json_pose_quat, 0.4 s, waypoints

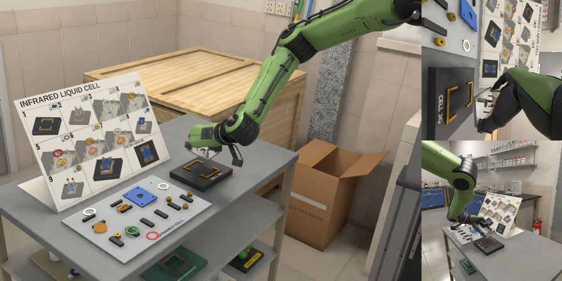R 101 -651 101, -69 -37 -62, 47 -88 2, 53, tips 16 1 125, 16 92 126, 6 46 62, -10 43 56. Base. Camera 1070 -47 658, -78 -47 -42, -54 84 7
{"arm": {"position": [0.101, -0.651, 0.101], "rotation": [0.111, 0.875, 0.213, -0.420], "gripper": 0.053, "thumb": [0.016, 0.001, 0.125], "index": [0.016, 0.092, 0.126], "middle": [0.006, 0.046, 0.062], "ring": [-0.010, 0.043, 0.056]}, "base": [0.000, 0.000, 0.000]}

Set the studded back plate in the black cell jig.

{"arm": {"position": [0.100, -0.651, 0.079], "rotation": [0.109, 0.876, 0.209, -0.421], "gripper": 0.038, "thumb": [0.015, 0.013, 0.126], "index": [0.016, 0.080, 0.127]}}
